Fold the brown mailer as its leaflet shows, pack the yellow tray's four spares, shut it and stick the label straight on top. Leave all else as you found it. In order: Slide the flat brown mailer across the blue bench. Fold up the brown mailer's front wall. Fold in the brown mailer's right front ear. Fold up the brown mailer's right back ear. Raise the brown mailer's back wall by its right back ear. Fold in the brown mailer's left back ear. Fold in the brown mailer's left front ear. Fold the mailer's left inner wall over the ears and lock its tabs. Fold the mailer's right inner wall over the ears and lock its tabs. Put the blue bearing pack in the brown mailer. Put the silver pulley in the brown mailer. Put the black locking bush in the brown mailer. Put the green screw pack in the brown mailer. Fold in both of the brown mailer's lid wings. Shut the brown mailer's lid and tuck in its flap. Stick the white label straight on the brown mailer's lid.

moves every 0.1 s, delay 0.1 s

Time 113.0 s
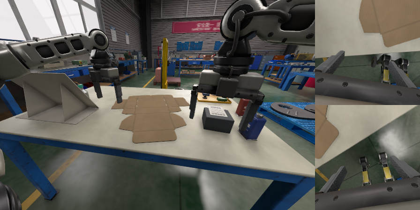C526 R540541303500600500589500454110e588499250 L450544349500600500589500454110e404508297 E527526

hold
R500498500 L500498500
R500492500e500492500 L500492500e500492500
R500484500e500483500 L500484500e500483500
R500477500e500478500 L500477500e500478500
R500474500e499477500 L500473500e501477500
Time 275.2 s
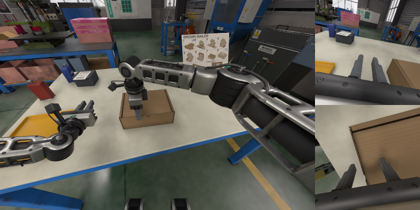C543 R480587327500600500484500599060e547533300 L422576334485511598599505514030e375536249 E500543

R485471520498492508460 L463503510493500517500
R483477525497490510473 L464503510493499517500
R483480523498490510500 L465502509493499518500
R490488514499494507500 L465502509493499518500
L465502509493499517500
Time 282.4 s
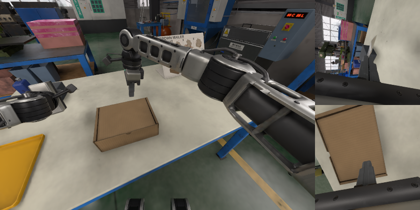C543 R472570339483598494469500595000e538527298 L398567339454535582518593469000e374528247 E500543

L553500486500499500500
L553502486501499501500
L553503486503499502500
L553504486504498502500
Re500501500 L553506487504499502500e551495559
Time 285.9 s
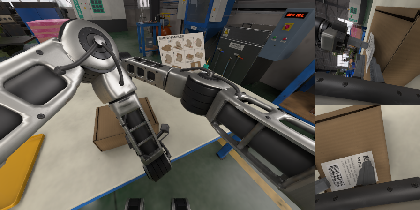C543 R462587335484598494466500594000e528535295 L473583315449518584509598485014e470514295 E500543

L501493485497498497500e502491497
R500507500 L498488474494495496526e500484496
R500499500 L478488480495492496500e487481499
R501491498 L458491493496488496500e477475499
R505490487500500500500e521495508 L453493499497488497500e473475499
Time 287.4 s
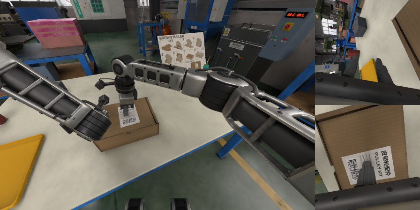C543 R466586324484599494466500594000e541536298 L419571311423540550533592478040e411496284 E500543

R509512477 L478493514e471509478
R503518493
R500512500
R501502500
R504483500
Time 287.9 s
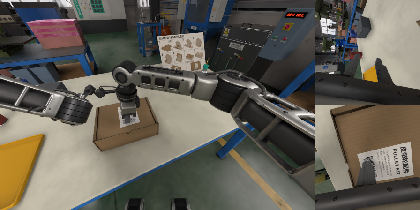C543 R469588315483598495466499594000e548538300 L408567318423540550534591478040e396501274 E500543

R511466500499500500540
R526464500
R540474501500500500500e538487502
R547481501
R548483500 L500500500
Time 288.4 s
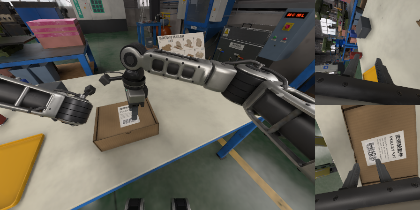C543 R483574315483598494466500594040e563531300 L408568318423540550534591478040e396500274 E500543

R549485500
R543487501
R525493500
hold
hold
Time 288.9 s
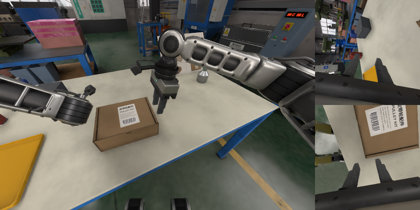C543 R502568315483598494466500594040e578531297 L408568318423540550534591478040e396501274 E500543

hold
hold
hold
hold
hold
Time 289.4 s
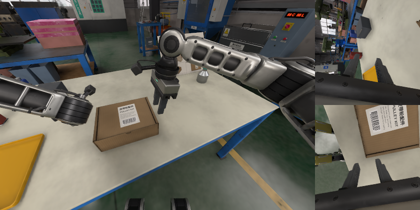C543 R502568315484598494466500594040e578531297 L408568318423540550534591478040e396501274 E500543

hold
hold
hold
hold
hold
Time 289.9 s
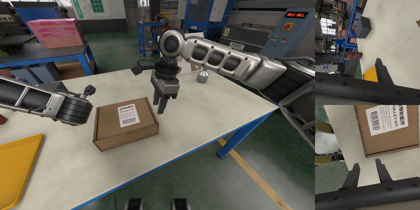C543 R502568315484598494466500594040e578531297 L408568318423540550534591478040e396501274 E500543

done
